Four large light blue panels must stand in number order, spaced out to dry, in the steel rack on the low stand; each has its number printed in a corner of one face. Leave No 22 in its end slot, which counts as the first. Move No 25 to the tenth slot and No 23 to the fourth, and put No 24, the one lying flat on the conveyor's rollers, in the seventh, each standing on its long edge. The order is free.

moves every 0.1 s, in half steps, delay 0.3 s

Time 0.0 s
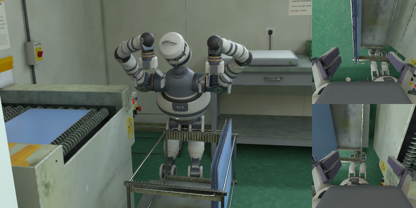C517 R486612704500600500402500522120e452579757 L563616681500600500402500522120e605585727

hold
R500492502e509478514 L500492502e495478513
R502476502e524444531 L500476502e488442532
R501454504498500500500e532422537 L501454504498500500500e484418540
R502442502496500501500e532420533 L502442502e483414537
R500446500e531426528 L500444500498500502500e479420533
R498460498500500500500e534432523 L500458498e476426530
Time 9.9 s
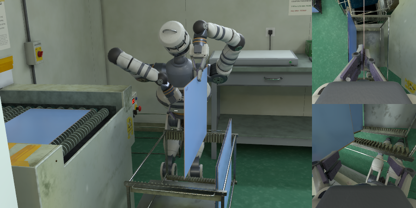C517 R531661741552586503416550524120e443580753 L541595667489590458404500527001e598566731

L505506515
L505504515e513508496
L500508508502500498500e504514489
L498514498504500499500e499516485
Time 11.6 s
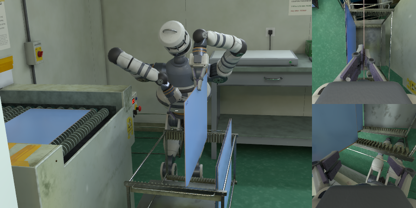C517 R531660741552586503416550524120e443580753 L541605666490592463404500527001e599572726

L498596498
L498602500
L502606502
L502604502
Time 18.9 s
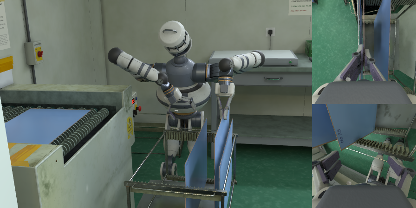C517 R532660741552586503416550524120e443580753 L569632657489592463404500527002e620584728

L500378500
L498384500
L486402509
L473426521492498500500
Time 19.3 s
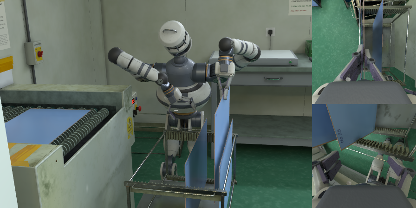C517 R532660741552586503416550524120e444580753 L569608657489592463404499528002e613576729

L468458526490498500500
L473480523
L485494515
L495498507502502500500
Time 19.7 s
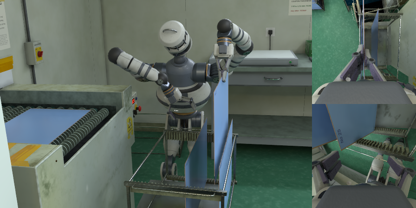C517 R531660741552586503416550524120e443580753 L565591659489591460404500526001e607569732

hold
hold
hold
hold
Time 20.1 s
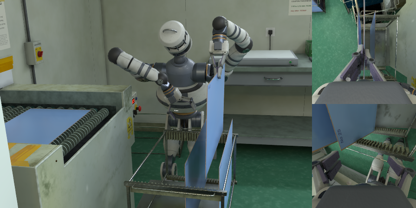C517 R531660740552586503416550524120e443580753 L563591661489591459404500527001e608569732

L498504502e505508497
L497512504498500498500
L499518504
L499516504
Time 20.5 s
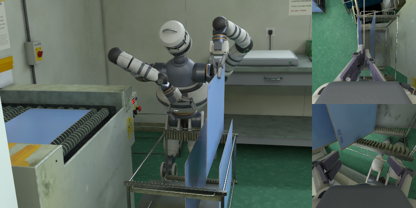C517 R531660740552586503416550524120e443580753 L562591661489590458404501527001e608569732

L500516502
L502516502
L502512509
L503508515
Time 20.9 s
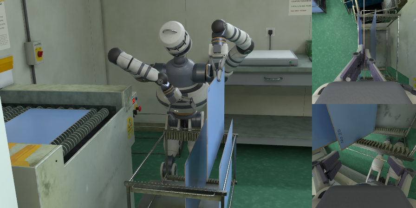C517 R531660741552586503416550524120e443580753 L562595662490590458404502527001e610571732

L503504517
L505504515e515510499
L503508507504500499500e506516489
L500514500e499516485
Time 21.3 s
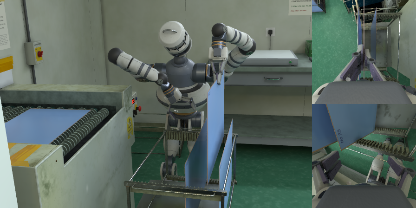C517 R531660740552586503416550524120e443580753 L563598663490590458404502527001e613572733

L497518493509500498500
L496520489509500498500
L495516485
L495514485507500497500
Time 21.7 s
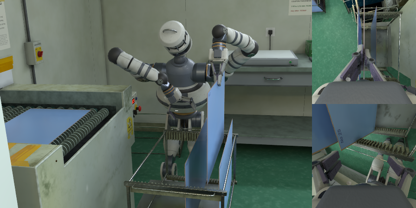C517 R532661740552586503416550524120e443580753 L563601664490590459404502527001e614575730

L496506491
L498500498
hold
hold
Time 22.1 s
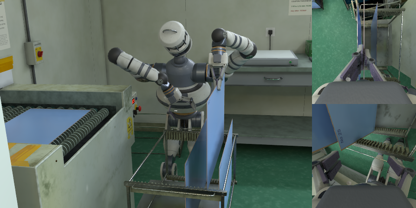C517 R532660741552586503416550524120e443580753 L562605660491592463404502527001e610576728

hold
hold
L499492504
L499492504498500500500
hold
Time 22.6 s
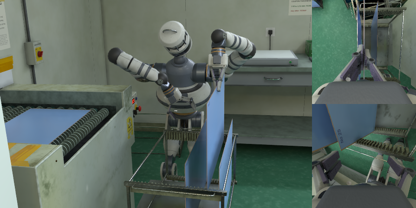C517 R531660741552586503416550524120e443580753 L562605660491593463404502527001e610576728

L500496502
hold
hold
R486496489499498506494 L500510500
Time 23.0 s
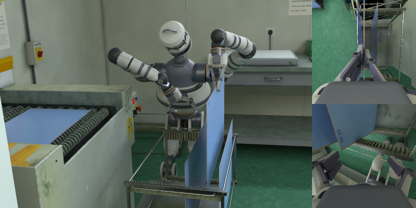C517 R532660741552586503416550524120e443580753 L562605660491592462404502527001e610575728

R468488477497494514481 L500530498
R446480461493490523500 L499560496502500500500
R433476448492486531467 L499580494
R422472442491484535500 L500596498e523540486
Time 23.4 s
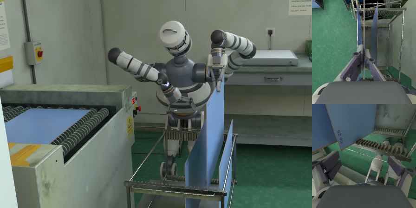C517 R527659738547588503413545521120e442580754 L562609660491592462404502527001e611576728

R418470439493484537463 L502602500
R418470439492484539500 L500606502
R418470439490484539487e518482501 L500606502
R416470439490484539500 L502606502
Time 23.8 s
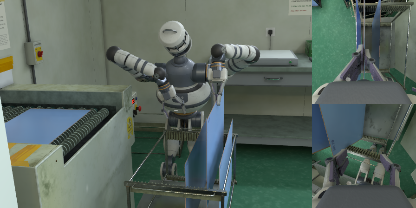C517 R514654728529596502405528511073e441578756 L562627659491592461404502527002e616584726

R414470438490482539486 L502604502e505542485
R412470440490484539500 L502596502e503544484
R408472441490484541489 L501586504e499538485
R401474446490484539500 L500564502e498522491
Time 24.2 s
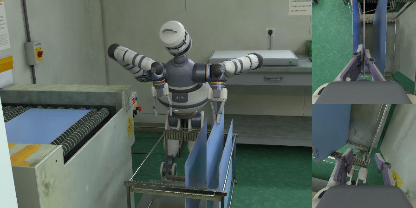C517 R498649716504600498400504498050e444574757 L562649659491592462404502527001e619591724

R393476451490482539492 L499548504
R390478456489484537500 L500530502
R385482461491486537494e488496512 L501526504
R383484465491486535500e481500515 L502514502
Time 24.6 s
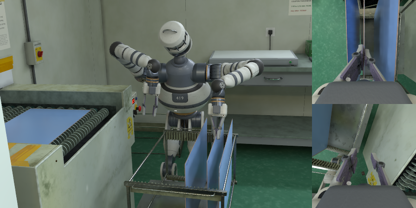C517 R479643705481598491403480488031e445572758 L562664659491592462404502527001e619597722

R380486466491486535494e477502516
R382488469492486533500
R382488469492486533495
R381488471492486533500
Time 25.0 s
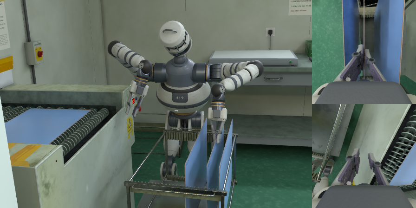C517 R457641697461590483412458480018e442572760 L562667659491592462404502527001e619599721

R382488469490486533496e472508517
R381486471492486533500e470512517
R383488471492486531500e470514517
R383490475492488529500e470514519
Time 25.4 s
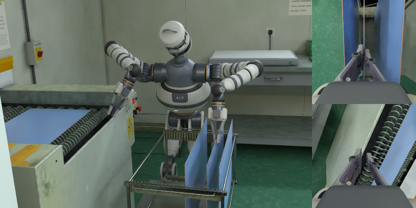C517 R434638691445579474424440475007e437573764 L562667659491592462404502527001e619599721

R381492481493488525493e465516522
R380496487494490521500e463520521
R379498493495492517500e463522523
R380504499495494513500e463526523
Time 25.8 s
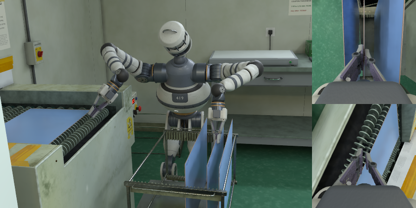C517 R411637686434567466439426473000e431576767 L562667659491592462404502527001e619599721

R379506503496496509500e465528524
R380508507e467530522
R380508509497498506500e470532517
R382508510e473534513
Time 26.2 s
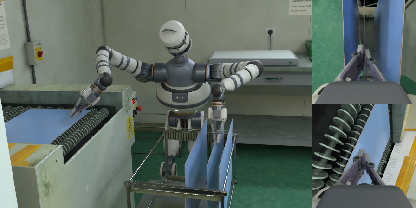C517 R388637685430560462446420472000e424581771 L562667659491592462404502527001e619599721

R382510510499498506500e476540506
R392512510
R404518512499498504500
R429520511
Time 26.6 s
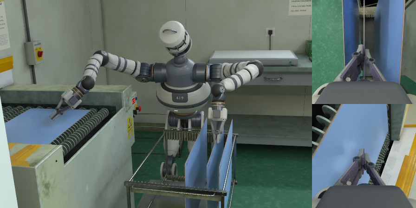C517 R362640687429558461449419472000e419588773 L562667659491592462404502527001e619599721

R453522509
R477514504
hold
hold
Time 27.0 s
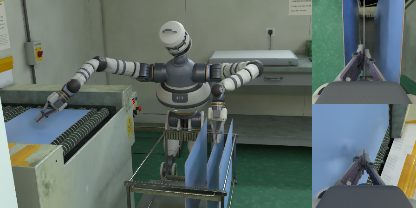C517 R349644689429558461449418472000e417594772 L562667659491592462404502527001e619599721

hold
L500502502
R498506500 L500506502502500498518
R498518500 L500504502
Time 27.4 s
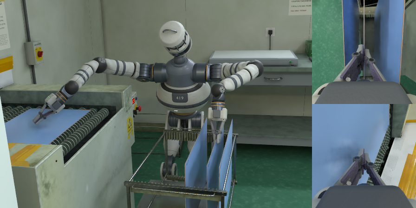C517 R348644689428557460450418472000e417595771 L562667659491592462404502527001e619599721

R498530502
R500532502 L500500498
R510524500
R527514495 L500498500
R551512488 L500492500
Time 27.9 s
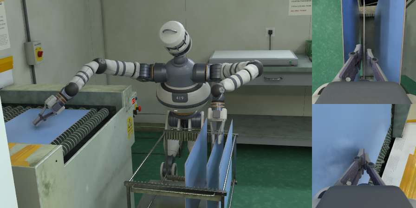C517 R348649689428557460450418472000e416597771 L562667659491592463404502527024e618599721

R571512483e506484499 L500476500
R581512481 L498446498500500502500
R581512481 L494418499
R581512479 L476412499500498508500
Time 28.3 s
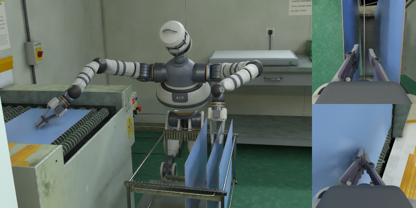C517 R354649688427556460451417473000e417594771 L562666659492592463404502527024e618598721

R583512480 L445426499502496521500e488482500
R583512480 L418454500504494531500e482500490
R583512480 L404478502505494538500
R581512479 L400492501503494539503
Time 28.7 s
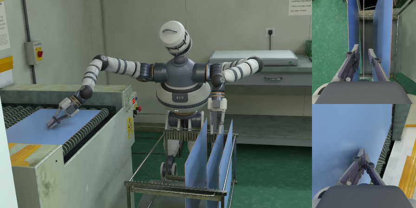C517 R369649684427556460451417473000e421590768 L559651659488592463404498526024e618592723

R581512481e520494480 L400496501502494541500
R581512479 L400496503502494541500
R583512480 L400496503502494541500e481522484
R577512480 L400496501502494541500e475528483
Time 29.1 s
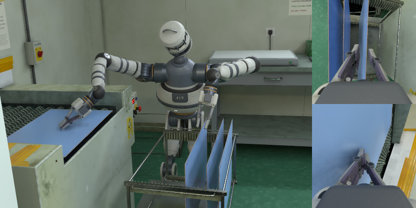C517 R385649681427556460451417473000e425587764 L541647660468587464406474522024e613594720

R564512486 L400496501502494541500e473528482
R543502490 L398496502502494541500e471526484
R523484496 L398494502502494541500e465528483
R501458504500498498500 L400494501502494543503
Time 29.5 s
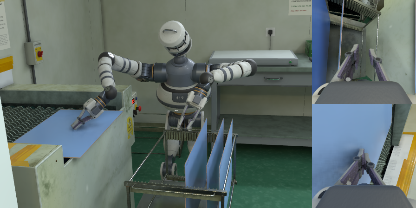C517 R400649678427556460451417473000e431586759 L521646660447577464415450517027e607598716

R479430514498498502500 L402496503502494543500
R452420527497500506500 L401496505502494541500
R427432541494500509500e464478560 L397498504503494539500
R411444548493500513500e454490566 L399502505503494537500
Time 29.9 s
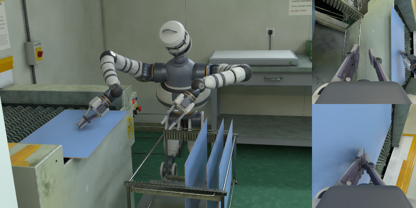C517 R403644677428557460451418472000e431582762 L501645660430561462431428512027e600603713

R405450551493500513500e454498568 L401506507501496535500
R405446551493502513500 L407506506500496533500
R404450553493502513500 L413514505501496527500
R405448551493500515500e460518568 L419512507501494525500
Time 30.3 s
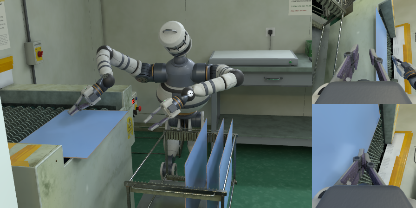C517 R389630685425550457456413475000e423578775 L481645661418542461451413508030e588611711

R411452548493500515500e452540566 L423514507500496520500
R423460540494502511500e457550555 L431516507500496518500
R443468530494502509500e470540539 L444510505499496514500
R466484518e482530521 L465512503500498510500
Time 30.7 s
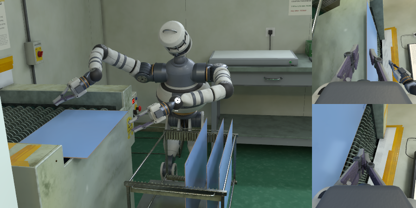C517 R370620695421542455464409479000e415582788 L464646662413528459467406506030e575627712

R484490509 L484504501
hold
L500502500500498500500
hold
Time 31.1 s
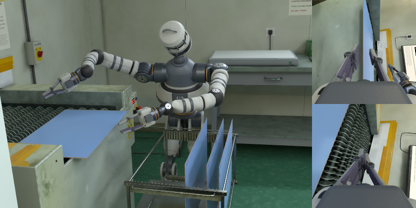C517 R360615700419537454468407482000e410588794 L454648663412521458474403505030e567633715

hold
L485504503
L470508508
L457512514
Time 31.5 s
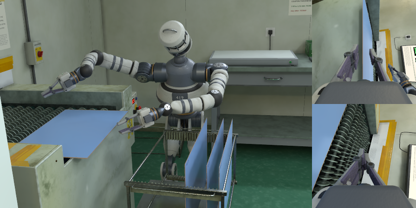C517 R360615701419536455468407482000e410588794 L454648663412521457475403505030e567634715

L453514513500498500500
L453512513
L455512512
L460510508
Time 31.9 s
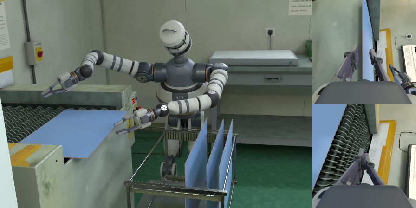C517 R360615701419536455468407482000e410588794 L448650665412521457475403505030e559635718

L466508508
L479502504
L492496500
hold
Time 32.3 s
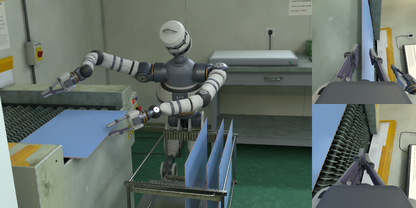C517 R360615701419536455468407482000e410588794 L440652667412521457475403505030e550634722

hold
hold
L500500500500500500470
hold
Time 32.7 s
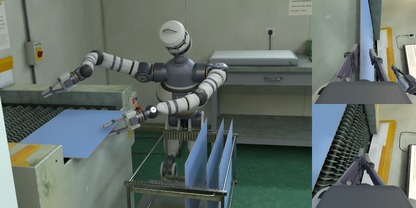C517 R360615701419536455468407482000e410588794 L438652667412521457475403505030e548633722

hold
hold
hold
hold
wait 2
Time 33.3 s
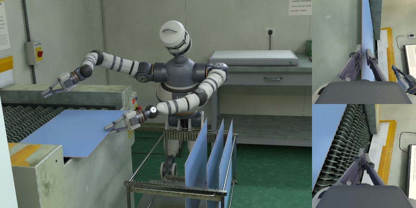C517 R360615700419536455468407482000e410588794 L438652667412520457475403504008e548633722

hold
hold
hold
L500486502
